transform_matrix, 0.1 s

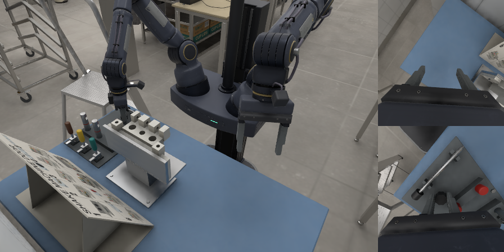R 426 -231 27, 0 0 -100, 64 76 0, 29. L 496 367 267, 29 17 -94, 50 -86 0, 80. Base. Camera 942 491 710, -60 -45 -66, -60 80 0
right matrix: -0.765 0.644 0.000 0.426 0.644 0.765 -0.003 -0.231 -0.002 -0.002 -1.000 0.027; gripper: 0.029
left matrix: 0.813 0.503 0.292 0.496 0.473 -0.864 0.171 0.367 0.339 -0.001 -0.941 0.267; gripper: 0.080
base: 0.000 0.000 0.000

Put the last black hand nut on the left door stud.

right matrix: -0.765 0.644 0.000 0.427 0.644 0.765 -0.003 -0.231 -0.002 -0.002 -1.000 0.029; gripper: 0.000
